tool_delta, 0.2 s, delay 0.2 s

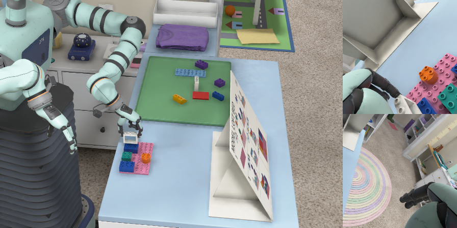R -274 933 1145, 0 100 0, 77 0 -64, 81, tips 13 -10 103, 18 89 104, 3 90 105. L -107 1133 1438, 0 100 0, -100 0 8, 28, tips 13 -10 105, 13 -64 105, 6 -37 53. Base. Camera 1204, 2 59 81, 100 -3 0

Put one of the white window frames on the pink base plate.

R500500500t500500500 L499498502500500500485t501481497i502518496m500500500 B500500500
